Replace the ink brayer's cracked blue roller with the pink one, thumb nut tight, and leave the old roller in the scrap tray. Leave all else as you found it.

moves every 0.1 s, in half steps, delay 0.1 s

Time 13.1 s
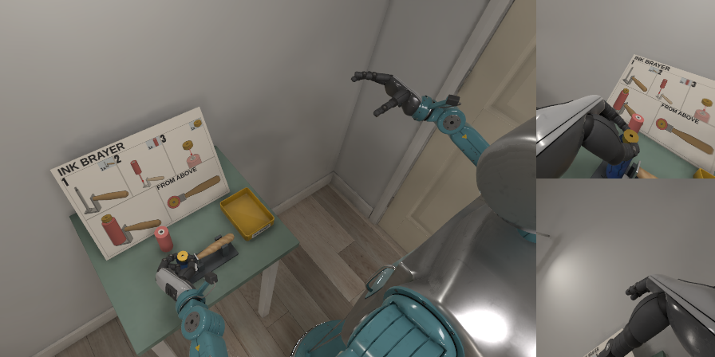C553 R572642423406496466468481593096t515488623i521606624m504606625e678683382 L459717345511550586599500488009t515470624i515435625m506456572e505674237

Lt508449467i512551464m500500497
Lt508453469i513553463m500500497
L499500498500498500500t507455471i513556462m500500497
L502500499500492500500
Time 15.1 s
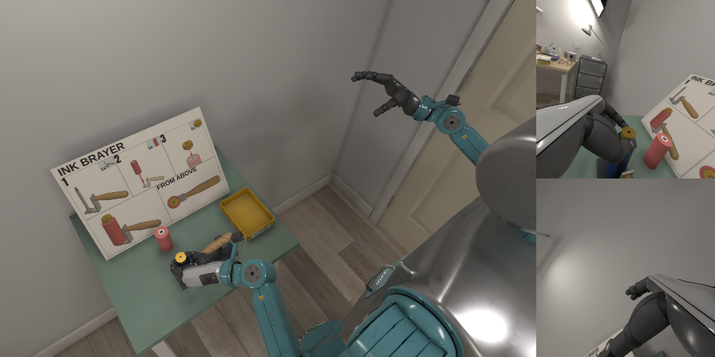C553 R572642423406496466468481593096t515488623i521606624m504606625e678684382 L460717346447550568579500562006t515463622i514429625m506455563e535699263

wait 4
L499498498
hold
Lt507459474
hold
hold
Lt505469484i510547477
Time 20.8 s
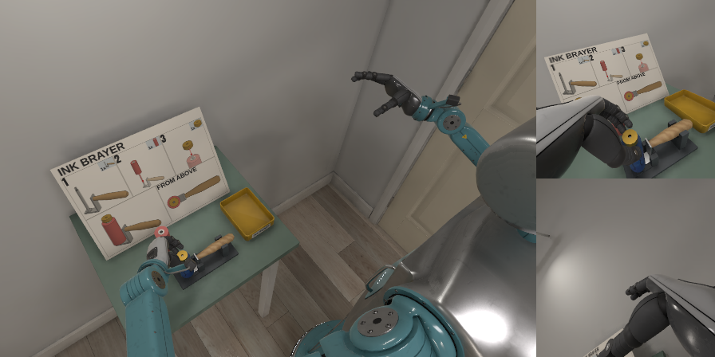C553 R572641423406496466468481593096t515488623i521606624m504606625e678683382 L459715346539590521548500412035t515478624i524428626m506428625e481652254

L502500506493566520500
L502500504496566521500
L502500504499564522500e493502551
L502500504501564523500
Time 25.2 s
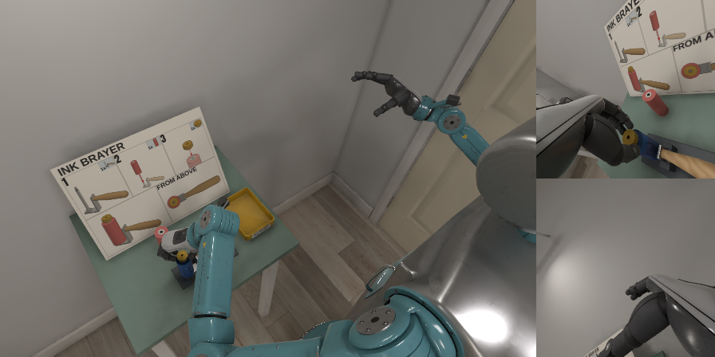C553 R572641423406496466468481593096t515488623i521606624m504606625e678683382 L459716347500600500598500479030t514475624i524431625m506430625e489670268

L501500497500614500500
L502502499501614497500
L500500500501604497500t500501500e476436463
L497498499502588499500
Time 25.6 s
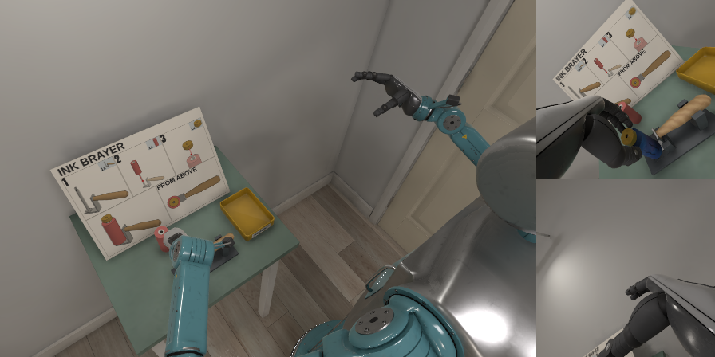C553 R572642423406496466468481593096t515488623i521606624m504606625e678683382 L460716347500600499551499414035t515478624i524428625m506428625e483657255

L495498498502580499500
L496500500501578497500
L496498502501576497500
L499498503502578499500t500498500i500502500m501502500
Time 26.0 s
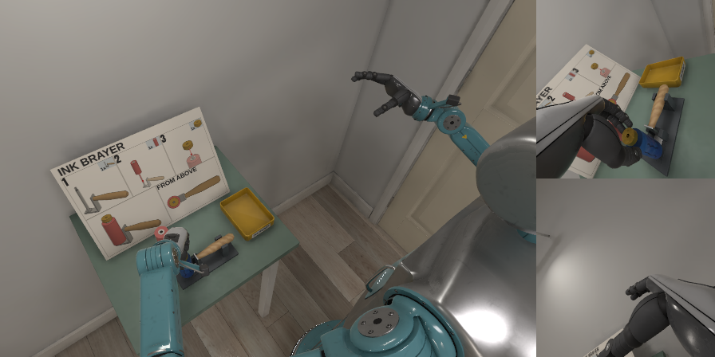C553 R572641423406496466468481593096t515488623i521606624m504606625e678684382 L459716346500600499496499400035t515478624i524428625m506428625e481654258

L498500501500588500500t500495500i500504500m501504500
L498500501500600500500m500504500
L499500503500610500500t500495500i500504500m500505500
L501500502500610500500t500496500i500504500m500505500
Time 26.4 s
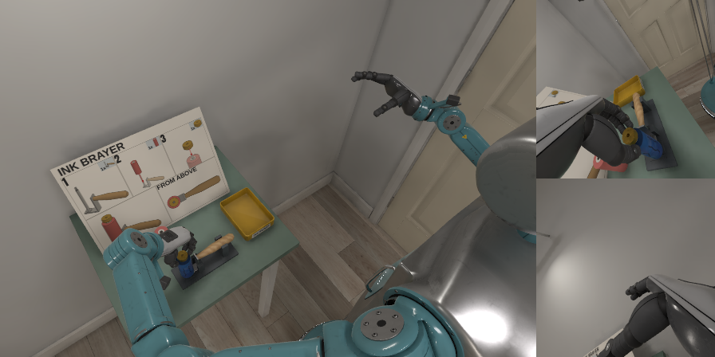C553 R572641423406496466468481593096t515488623i521606624m504606625e678684382 L459716347500600500431500427027t515474624i524432625m506432625e481657276

L503498501498576501500t501491498i499505499m500504499
L500498500498528501500t503474490i498513496m499511495
L499500498496470502500t505460480i497519493m499517491
L499500498498418501500t504465484i497517494m499515493
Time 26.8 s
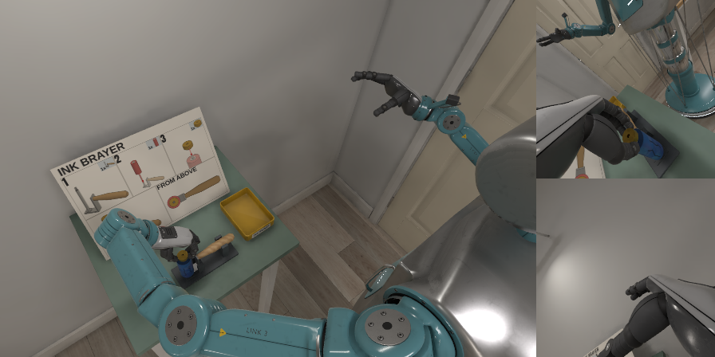C553 R572642423406496466468481593096t515488623i521606624m504606625e678684382 L459716347500600500416500445018t516469623i524435625m506436624e481656285

L501500497500394500500i497519493m499517493e496504372
L501500497500392500500t503469486i497518494m500516494
L502500499500400500500t502474490i498514496m500512496
L502500499503410501500t501479493i498511497m501509497
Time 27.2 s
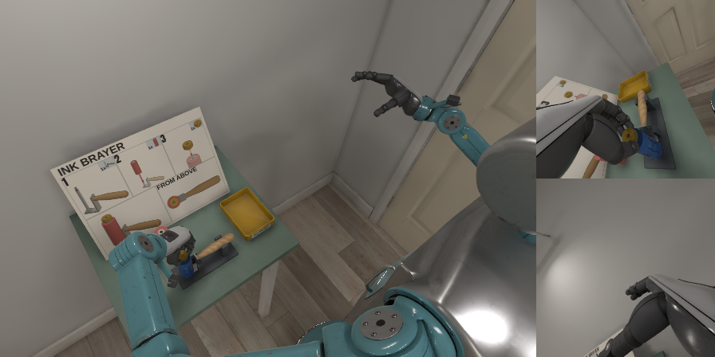C553 R572641423406496466468481593096t515488623i521606624m504606625e678683382 L459716347500600499477499403018t515469624i525436625m506436624e481655261

L502500499503418501500t501485496i498508498m500507498
L504500500500420500500t501491498i498505499m500504499e514514470
L503500503500418500500t502493498i499503499m500503499e526548485
L501502502502412499500t502496499i499502500m500501500e529560501
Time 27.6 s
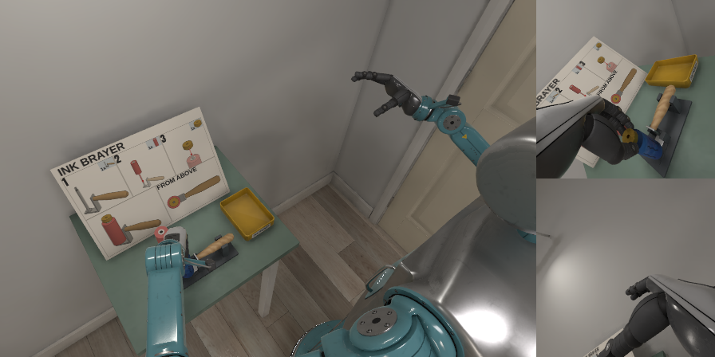C553 R572641423406496466468481593096t515488623i521606624m504606625e678683382 L459716347500600499537499407020t514471624i524436625m506435625e484658255

L500500500501400502500t502496499i500501499
L501500502501390502500t502494499i499503500m500503499
L499500503501386502500t502490498i499505499m500505498
L499500503500386500500t502493498i499504499m500504498
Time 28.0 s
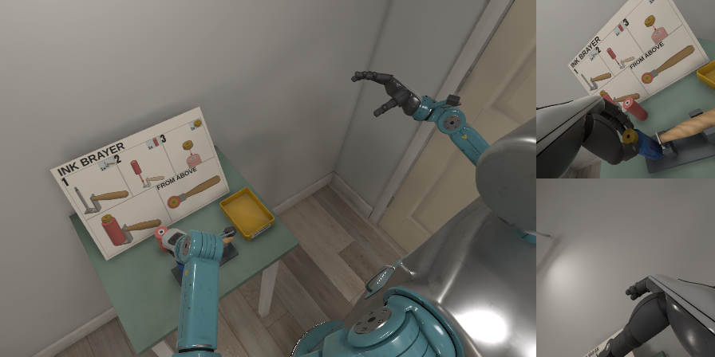C553 R572641423406496466468481593096t515488623i521606624m504606625e678684382 L459716347500600501591500460021t514471624i524435625m506435625e490671263

L499500503498386501500t500498499i500501499m500501500
L501500502498400501500t500501500i500499500m500499501
L503500501498442501500t500501500i500498500m500497501
L504500498497480499500t501502500i500497500m500497500
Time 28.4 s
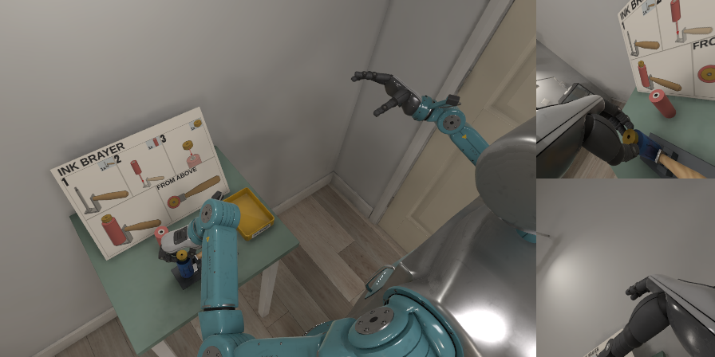C553 R572642423406496466468481593096t515488623i521606624m504606625e678684382 L459716347499600501597500525024t514473624i524434625m506433626e496679281

Lt501502500i500496500m500497500
Lt501506500i500494500m500495500
L501502502i500496500m500496500
hold
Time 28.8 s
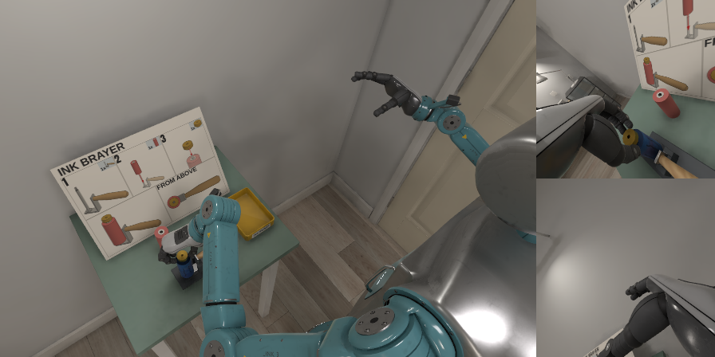C553 R572642423406496466468481593096t515488623i521606624m504606625e678684382 L459716347500600500597500526034t515477624i524429625m506429626e496679282

Lt500501500
L500500500500530500500e487488469
L499500498500574500500
L500500496500604500500
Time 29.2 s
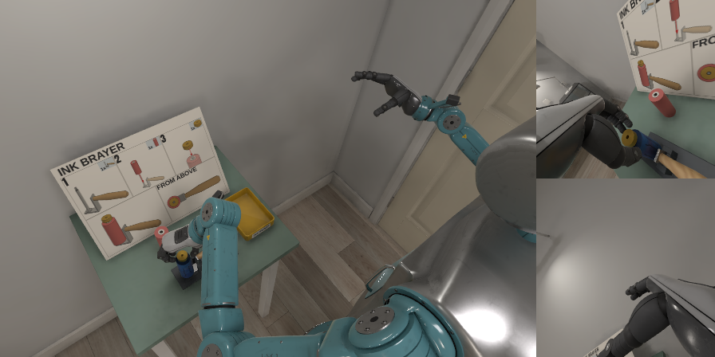C553 R572642423406496466468481593096t515488623i521606624m504606625e678683382 L459716347500600500600500501035t515478624i524428625m506428626e494676275

L501500497500612500500
L499500498499614498500
L502500499501614497500
L501498497501606497500e470432454
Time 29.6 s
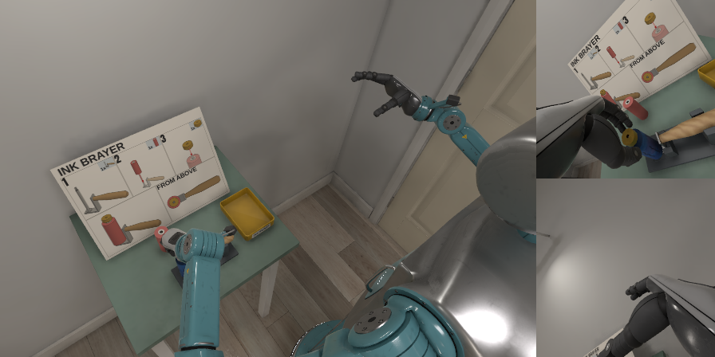C553 R572642423406496466468481593096t515488623i521606624m504606625e678683382 L460716347500600499568499427035t515478624i524428625m506428626e487665257

L498498496502594499500
L496498500502586499500
L496498500501584497500
L496498500501584497500
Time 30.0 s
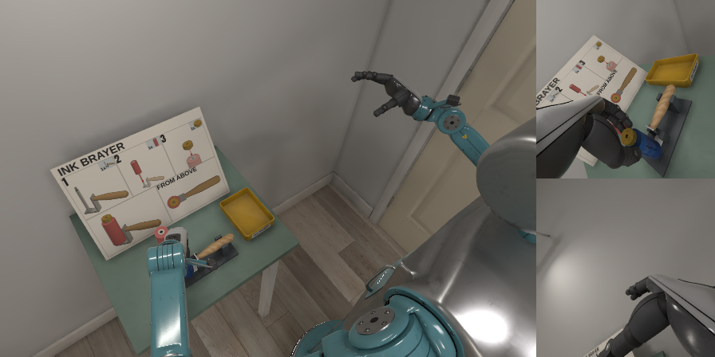C553 R572642423406496466468481593096t515488623i521606624m504606625e678683382 L459716346500600498508498400035t515478624i524428625m506428626e483657256

L496500502502586499500t500496500i500503500m500505499
L499500503502594499500t500495500i500504500
L499498503500604500500i500504500m500505500
L499500503500610500500t500496500i500504500m500504500
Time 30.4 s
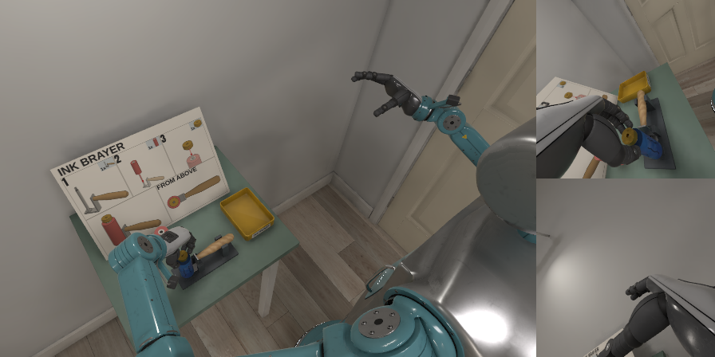C553 R572641423406496466468481593096t515488623i521606624m504606625e678683382 L459716346500600500442500418027t515474624i524432625m506432625e482659271

L501500502500602500500t500499500i500502500m500501500
L503498501500562500500t502486496i499507498m500506497
L500498500498512501500t504467487i498516495m499515493
L498500496496454502500t506455476i497522491m499522489
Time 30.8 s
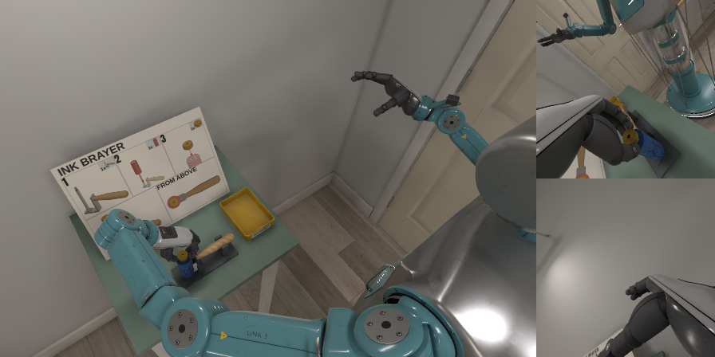C553 R572642423406496466468481593096t515488623i521606624m504606625e678683382 L459716347500600501412501452020t515470623i524435625m506436624e482657288

L499500498498410501500m499521490e495516385
L501500497498392501500t506459479i496521492m499520491
L501500497500392500500t505464483i496518494m498518493
L502500499503400501500t505471488i496514496m498515495
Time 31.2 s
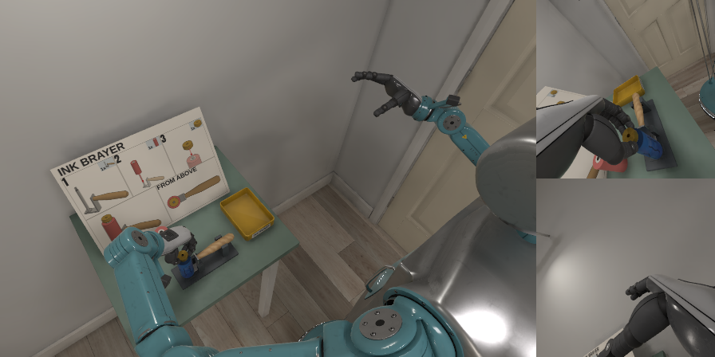C553 R572641423406496466468481593096t515488623i521606624m504606625e678684382 L459716347500600499465499406018t514469624i525436624m508435624e482659264

L502500499503408501500t505477492i497511497m498511496
L504500498502412499500t504485495i498507498m498508497e517512458
L504500500500412500500t503492498i499504499m499504499e532548478
L503502501501408502500t502494498i499503499m500503499e540568498
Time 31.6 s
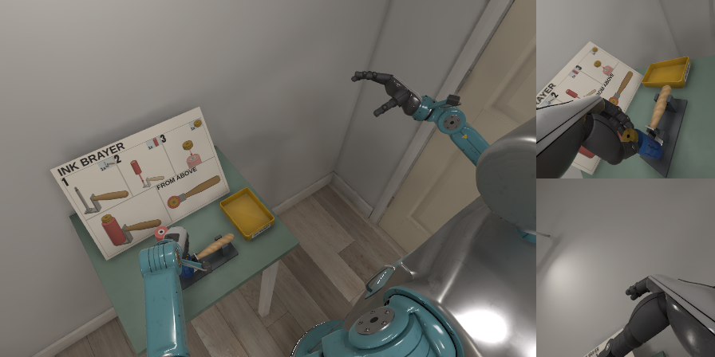C553 R572641423406496466468481593096t515488623i521606624m504606625e678683382 L459716346501600499531499405020t515470624i524435625m506435625e486661255

L501500502501400502500t502495499i499502500m501502500
L499500503501392502500t502492498i499503499m500504499
L499500503501388502500t503487497i499506499m500506498
L501500502500386500500t502486496i499507498m500507497
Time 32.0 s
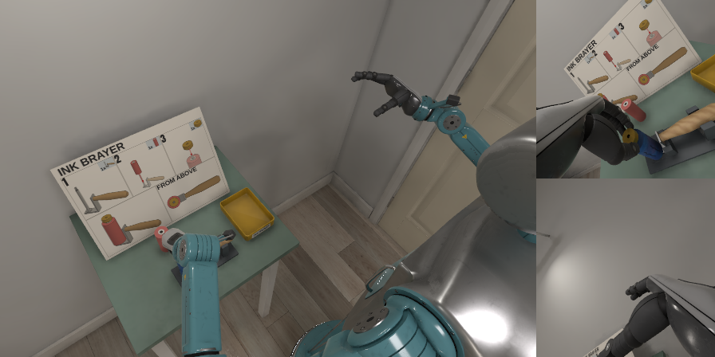C553 R572642423406496466468481593096t515488623i521606624m504606625e678683382 L459716347500600500589500454020t515471624i524435625m506436625e494675263

L501500502498386501500t501495499i500502500m500502500
L501500502498392501500t499501500i500499500m500499500
L503500501498428501500t500502500i500498500m500498500
L503500501496476502500t500502500i500497500m500497500
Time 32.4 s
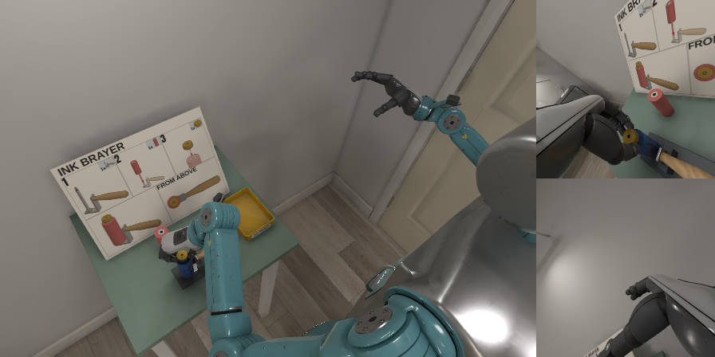C553 R572642423406496466468481593096t515488623i521606624m504606625e678683382 L459716347500600501597500524023t514472624i524434625m506434625e501683282

L500500500498536501500t500503500i500497500m500497500
L499500498500586500500t500505500i500495500m500495500e471480415
L499500498499608498500
L501502497499614498500
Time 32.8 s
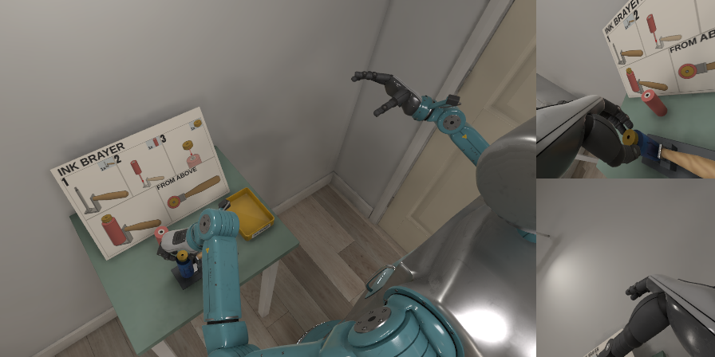C553 R572641423406496466468481593096t515488623i521606624m504606625e678683382 L459716347500600500597500475032t515476624i524429625m506429625e496679269

L502500499500616500500
L502500499500614500500
L500500500501606497500e461432460
L497498499501596497500t501501500
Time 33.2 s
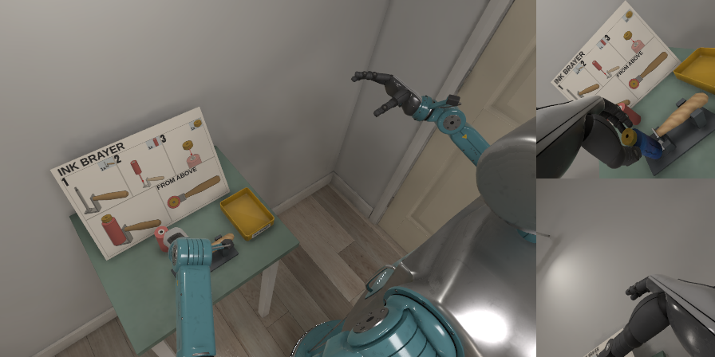C553 R572641423406496466468481593096t515488623i521606624m504606625e678683382 L460716347500600498548499412034t515478624i524428625m506428625e488666255

L495498498502590499500
L496498500502590499500
L496498502501592497500t500498500i500502500m500502500
L498498501501598497500t500496500i500505500m500504500
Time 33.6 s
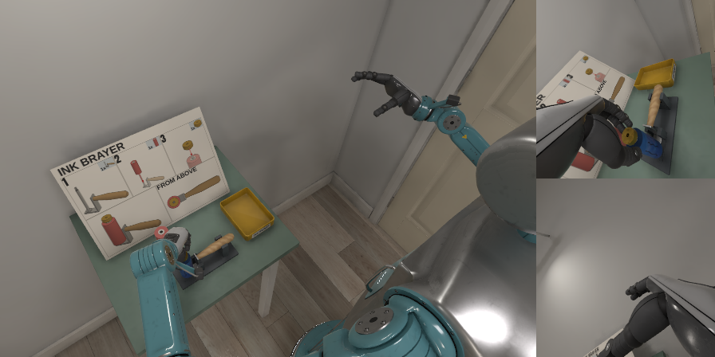C553 R572641423406496466468481593096t515488623i521606624m504606625e678683382 L459716346500600499483499402034t515478624i524428625m506429625e485662261

L499500503502608499500m500504500
L499500503500612500500t500496500i500505500m500504500
L501498502500608500500t500497500i499500500m500504500
L501496502498572501500t500497500
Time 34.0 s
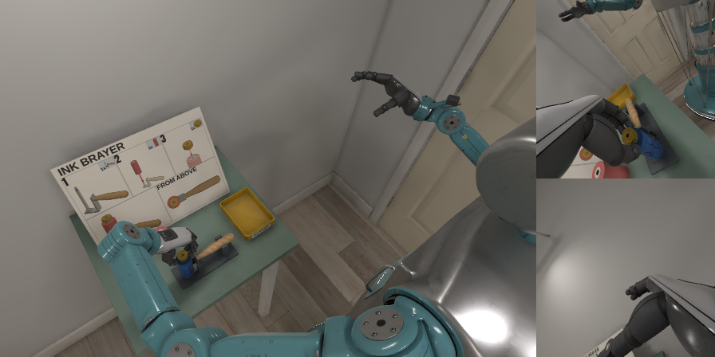C553 R572642423406496466468481593096t515488623i521606624m504606625e678684382 L459716347500600501417501444025t516473624i524433626m506433625e483659284

L500498500498524501500i499503499m500501499
L498502496498464501500t502479493i499513496m500509496
L498502496498414501500t503466486i498519494m499515493
L500500496498390501500t503474490i498514496m499512495e504520370
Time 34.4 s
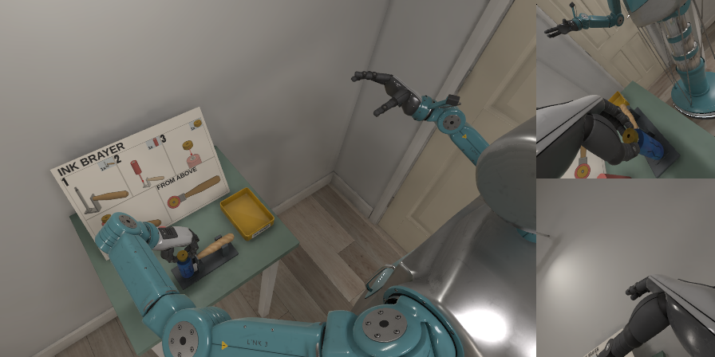C553 R572642423406496466468481593096t515488623i521606624m504606625e678683382 L459716347500600500429500430019t515470623i524435625m506436624e483661278

L501500497500386500500t504473489i497515495m499513495
L502500499500392500500t505471488i497516494m500514494
L503500501503398501500t505472488e518508430
L505500502503400501500t505473489i498516495m500513495e534542457
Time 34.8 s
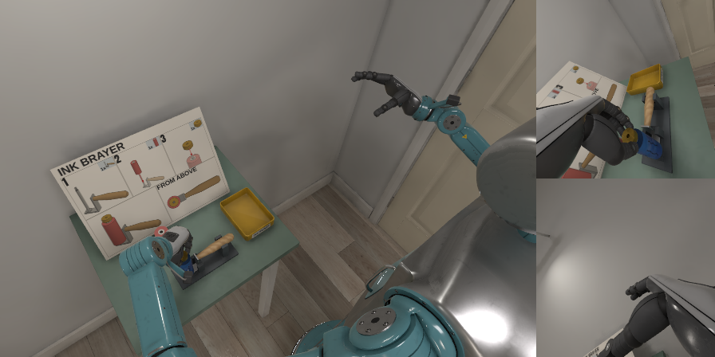C553 R572641423406496466468481593096t515488623i521606624m504606625e678683382 L459716346500600499500499400019t514470623i523436625m506436624e485662258

L505500502503400501500t504476491i498514496m500511496e551572487
L501500502501394502500t504480493i499511497m500509497
L501500502501388502500t504483494i499509497m500507497
L501500502501386502500t504486496i499508498m500505498
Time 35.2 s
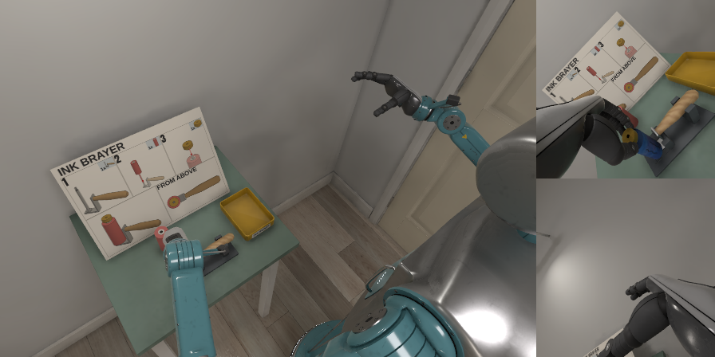C553 R572641423406496466468481593096t515488623i521606624m504606625e678683382 L459716347501600499570499428019t514470624i524436625m506436624e495676259

L501500502501386502500t504489497i498507499m500504499
L499498503501386502500t502494498i499504499m500503499
L499498503499384503500t500499500i500501500m500501500
L501500502499406503500t499500500i500500499m500499500
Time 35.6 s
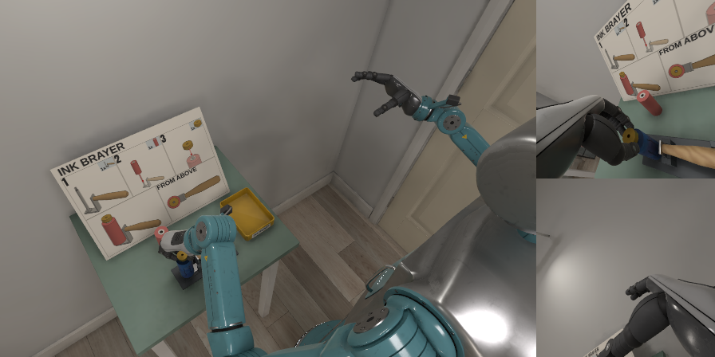C553 R572641423406496466468481593096t515488623i521606624m504606625e678683382 L459716347501600500600499504021t515472624i524435625m506436624e504685279

L503498501499450503500t499500500i500498500m500498500
Lt500501500i500497500m500498500
Lt500502500i500497500m500498500
Lt501506500i500494500m500495500
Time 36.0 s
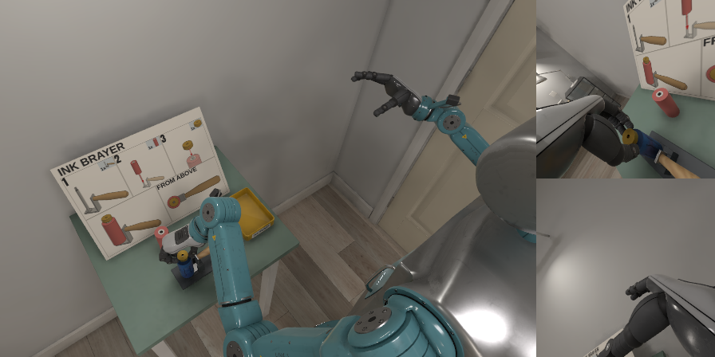C553 R572641423406496466468481593096t515488623i521606624m504606625e678683382 L460716347500600500597500526025t514473624i524432625m506433625e506686286

hold
Li500497500
hold
L498500501500532500500
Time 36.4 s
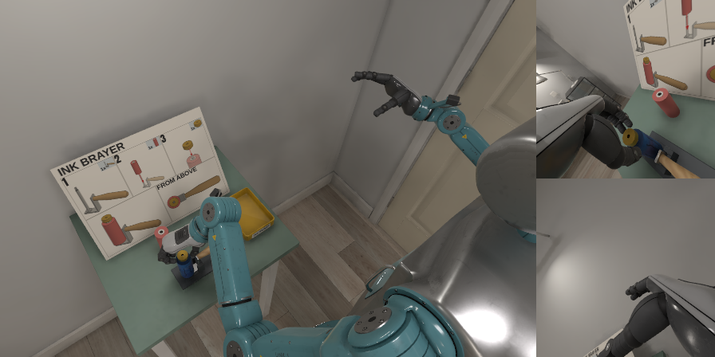C553 R572641423406496466468481593096t515488623i521606624m504606625e678683382 L460715347500600500597500526035t515478624i524428625m506428625e506686286

L498500501500578500500
L498500496500606500500
L500500496500614500500
L502500499501614497500e455448404
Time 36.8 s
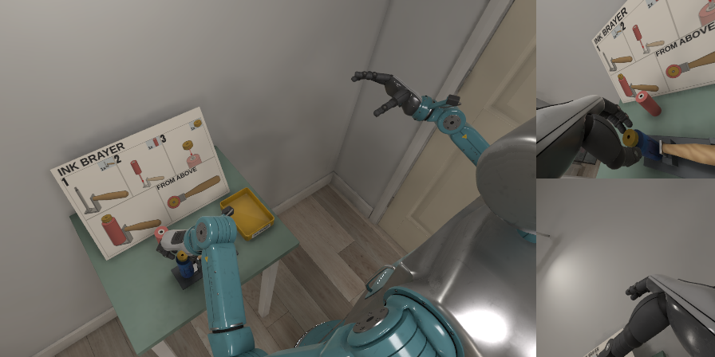C553 R572641423406496466468481593096t515488623i521606624m504606625e678683382 L459716347499600499591500459035t515478624i524428625m506428625e500682267

L500500500501612497500
L499500498501608497500
L499498498502604499500
L496498500502600499500
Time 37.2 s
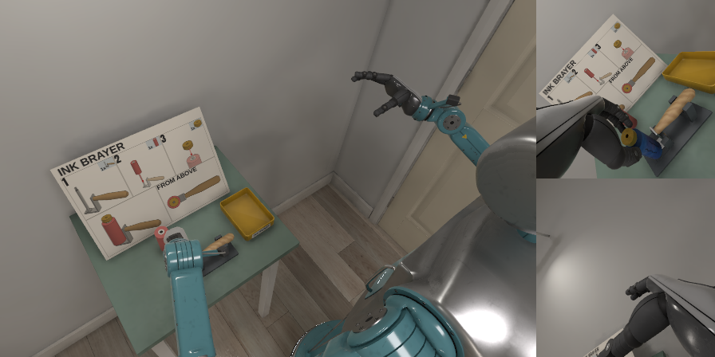C553 R572641423406496466468481593096t515488623i521606624m504606625e678683382 L460716346499600499533499406035t515478624i524428625m506428625e491670256

L496498500501598497500
L496500500501598497500t500497500i500503500m500502500
L498500501501604497500t500496500i500504500m500504500
L499498503502610499500i500504500
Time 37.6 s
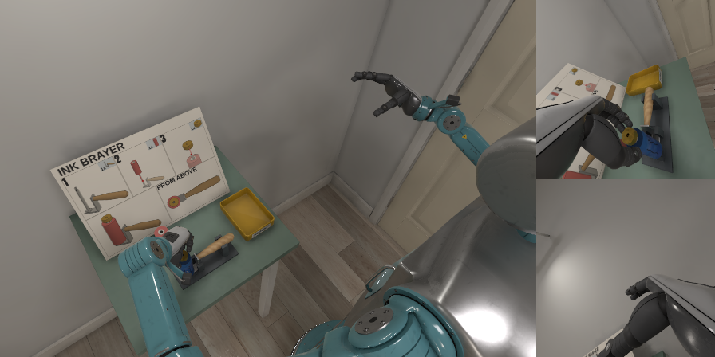C553 R572641423406496466468481593096t515488623i521606624m504606625e678683382 L459716346500600499461499408031t515476624i524430625m506430625e486666267

L499498503500612500500t500497500i500504500m500504500
L499498503500602500500t500497500i500504500m500504500
L501498502500562500500
L500500500498512501500t500497500i499500500
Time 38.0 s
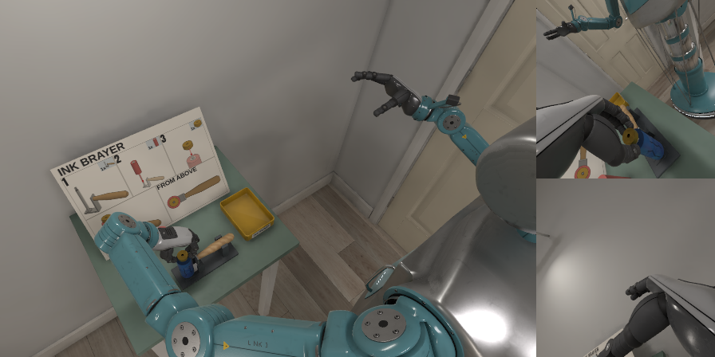C553 R572642423406496466468481593096t515488623i521606624m504606625e678683382 L459715347500600501412501453024t515473624i524434625m506435625e484659289

L498502496496454502500t501490498i499505499m500504499
L498502496498408501500t503471489i498515495m499513494
L500500496500390500500t506457477i497524490m499521489
L501500497500386500500t506461480i496522491m499519490
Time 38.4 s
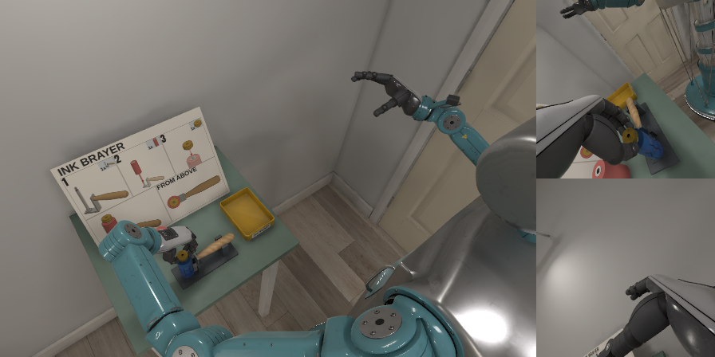C553 R572641423406496466468481593096t515488623i521606624m504606625e678683382 L459716346500600499448499414018t514469623i525436625m506436624e485665271

L503500501500388500500t506464483i496521492m499519491
L505498502503392501500t505470487i496517494m498516494e537538439
L503498501503390501500t505476491i498514496m499512496e559570475
L501498502503386501500t504482494i497509497m499508497
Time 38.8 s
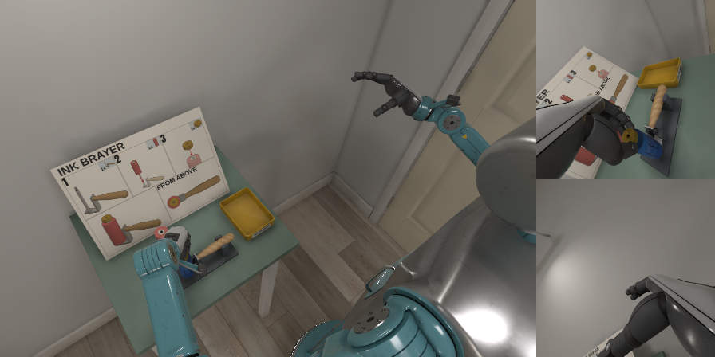C553 R572641423406496466468481593096t515488623i521606624m504606625e678683382 L459716346500600499526499404018t513470623i525436625m506436624e493673258

L501500502501384502500t504488497i498507499m500506498e555564527
L501500502501386502500t504492498i498505499m500504499
L501498502501386502500t503495499i499504499m500503499
L501498502501384502500t502496499i499503499m500502499
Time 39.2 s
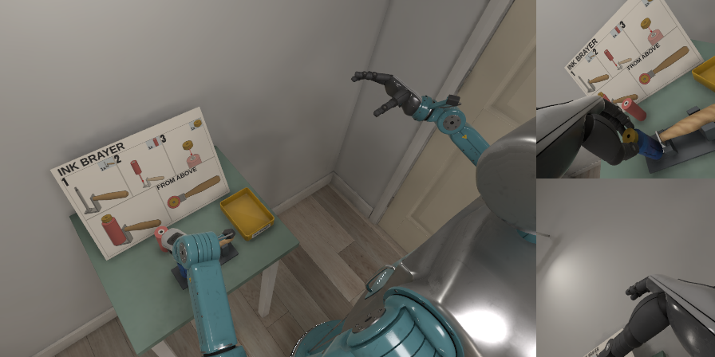C553 R572641423406496466468481593096t515488623i521606624m504606625e678684382 L459716347501600500589499455020t515471624i524435625m506436625e504686268

L501500502499384503500t500498500i500501500m500501500
L502498504499394503500t499499500i500499500m500499500
L502498504499432503500t499500500
L501500502499482503500t500501500i500498500m500498500
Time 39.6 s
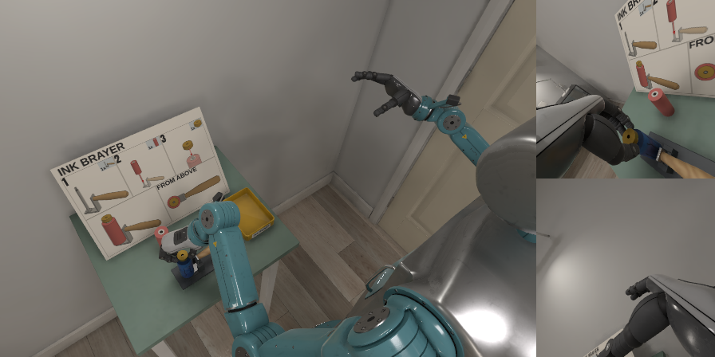C553 R572642423406496466468481593096t515488623i521606624m504606625e678684382 L460715347500600500597499524023t514472624i524434626m506434625e511689288

L499500498498542501500t501502500i500498500m500498500
L499500498500588500500t501506500i500494500m500495500e472494412
L499500498500608500500m500494500
L501500497500612500500m500496500
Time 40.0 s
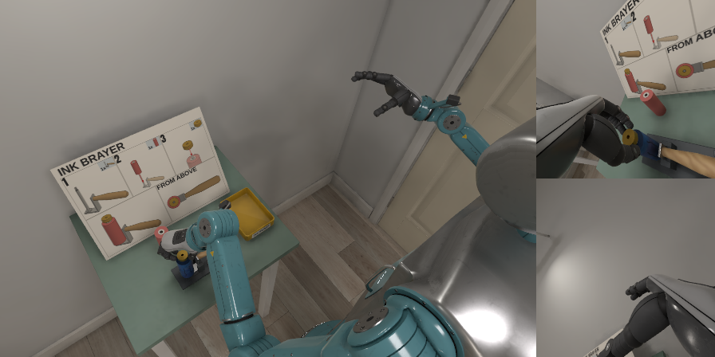C553 R572641423406496466468481593096t515488623i521606624m504606625e678683382 L459716347500600499596500472032t514477624i524429626m506429625e506687273

L500500500502614499500t501502500
L500498500502614499500
L497498499501610497500
L497498497501608497500
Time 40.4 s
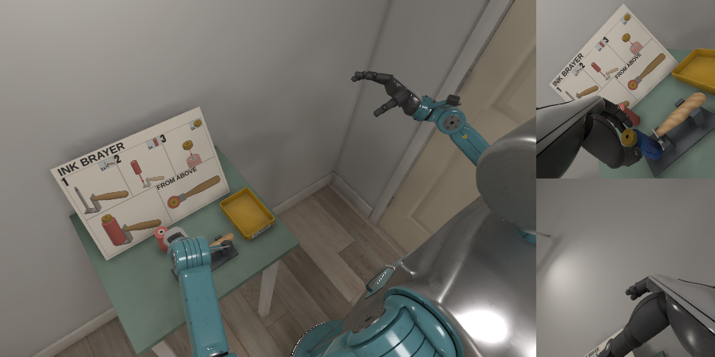C553 R572641423406496466468481593096t515488623i521606624m504606625e678683382 L460716347500600498544499410036t515479624i524428626m506428625e496677259

L496498500502606499500
L496498500502606499500t500498500i500502500m500502500
L496498502501610497500t500495500i500506500m500505500
L499498503501612497500t500495500
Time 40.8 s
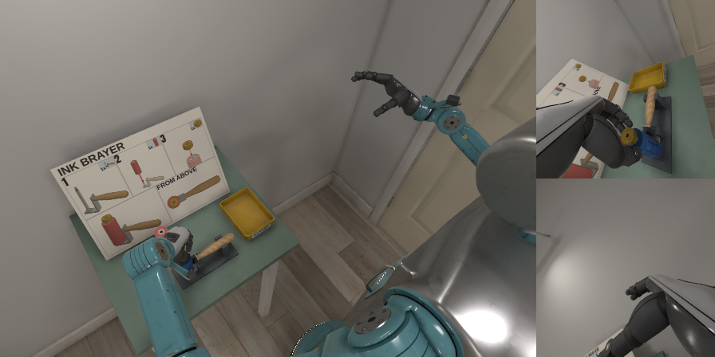C553 R572641423406496466468481593096t515488623i521606624m504606625e678684382 L459716346499600499466499406032t515477624i524430626m506430625e488669267

L499498503501612497500t500495500i500506500m500505500
L499500503500610500500t500496500m500504500
L498498501500576500500t501491498i499505499m500504499
L500496500498528501500t502477492i498512496m499510495
